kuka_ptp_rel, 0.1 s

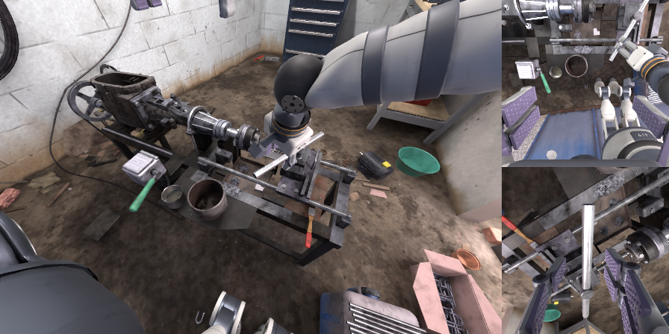R joints 142 -4 63 92 100 57 -59, 436 91 274, 31 10 -95, 44 87 23, 54. L joints 170 42 70 85 -51 -112 44, 377 243 551, 0 0 -100, 0 -100 0, 120. Torso joints 368. Camera 138 32 598, 56 26 -78, 43 -90 0

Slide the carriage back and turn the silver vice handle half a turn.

R: PTP_REL {A1 -2.00, A2 -0.69, A3 -1.22, A4 -1.53, A5 -1.35, A6 -1.34, A7 -0.07}
R: GRIP(44.9)
